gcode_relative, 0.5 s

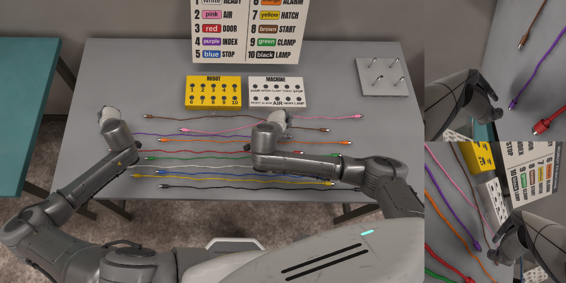R 577 -148 61, 0 -62 -78, 100 0 0, 9, tips 16 33 134, 16 68 135, 7 47 81, -11 43 71. L 582 518 61, 0 62 -78, -100 0 0, 9, tips 16 -33 134, 17 -68 135, 7 -47 80, -11 -43 72. Base. Camera 107 113 1040, 40 1 -92, 2 -100 0

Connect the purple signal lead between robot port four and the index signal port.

T1 G91 G1 X0.9 Y-0.5 Z-32.1 A-14.4 B0.0 C-0.7 S8.9
T2 G91 G1 X1.5 Y3.1 Z-37.5 A14.5 B-0.3 C0.5 S8.8
